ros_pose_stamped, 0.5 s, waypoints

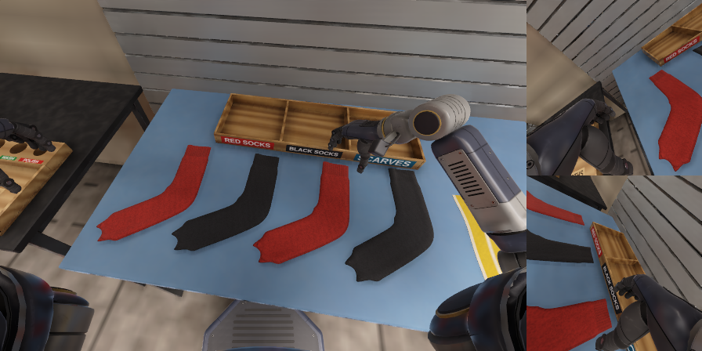R 492 -224 909, 0 0 -100, 81 59 0, 85, tips 15 -3 124, 21 96 126, 4 97 125, -12 98 122, -28 98 106. L 373 457 1028, 0 0 -100, -100 5 0, 86, tips 15 4 124, 21 -96 126, 4 -97 125, -12 -98 122, -28 -98 106. Base. Head 0 55. Camera 105 1 1377, 57 0 -82, 0 -100 0
right_pose: {position: {x: 0.4922, y: -0.2235, z: 0.9093}, orientation: {x: 0.454, y: 0.891, z: 0.000, w: 0.002}}
right_gripper: {position: 0.0851}
right_thumb: {thumb_x: 0.0151, thumb_y: -0.0034, thumb_z: 0.1244}
right_index: {index_x: 0.0210, index_y: 0.0961, index_z: 0.1255}
right_middle: {middle_x: 0.0040, middle_y: 0.0974, middle_z: 0.1253}
right_ring: {ring_x: -0.0125, ring_y: 0.0979, ring_z: 0.1217}
right_little: {little_x: -0.0282, little_y: 0.0982, little_z: 0.1056}
left_pose: {position: {x: 0.3727, y: 0.4568, z: 1.0277}, orientation: {x: 0.689, y: -0.725, z: 0.000, w: 0.001}}
left_gripper: {position: 0.0856}
left_thumb: {thumb_x: 0.0152, thumb_y: 0.0038, thumb_z: 0.1243}
left_index: {index_x: 0.0210, index_y: -0.0962, index_z: 0.1255}
left_middle: {middle_x: 0.0040, middle_y: -0.0973, middle_z: 0.1253}
left_ring: {ring_x: -0.0125, ring_y: -0.0977, ring_z: 0.1216}
left_little: {little_x: -0.0282, little_y: -0.0983, little_z: 0.1056}
base: {forward: 0.0000, left: 0.0000, turn_left: 0.000}
head: {pan: -0.001, tilt: 0.961}

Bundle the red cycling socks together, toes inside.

right_pose: {position: {x: 0.4925, y: -0.2244, z: 0.8979}, orientation: {x: 0.454, y: 0.891, z: 0.000, w: 0.002}}
right_gripper: {position: 0.0621}
right_thumb: {thumb_x: 0.0151, thumb_y: 0.0130, thumb_z: 0.1244}
right_index: {index_x: 0.0210, index_y: 0.0847, index_z: 0.1256}
right_middle: {middle_x: 0.0040, middle_y: 0.0853, middle_z: 0.1253}
right_ring: {ring_x: -0.0124, ring_y: 0.0816, ring_z: 0.1217}
right_little: {little_x: -0.0271, little_y: 0.0841, little_z: 0.1091}
left_pose: {position: {x: 0.3521, y: 0.3456, z: 1.0003}, orientation: {x: 0.577, y: -0.817, z: -0.001, w: 0.001}}
left_gripper: {position: 0.0617}
left_thumb: {thumb_x: 0.0152, thumb_y: -0.0135, thumb_z: 0.1244}
left_index: {index_x: 0.0210, index_y: -0.0846, index_z: 0.1256}
left_middle: {middle_x: 0.0041, middle_y: -0.0852, middle_z: 0.1253}
left_ring: {ring_x: -0.0124, ring_y: -0.0815, ring_z: 0.1216}
left_little: {little_x: -0.0273, little_y: -0.0837, little_z: 0.1093}
base: {forward: 0.0001, left: 0.0000, turn_left: 0.000}
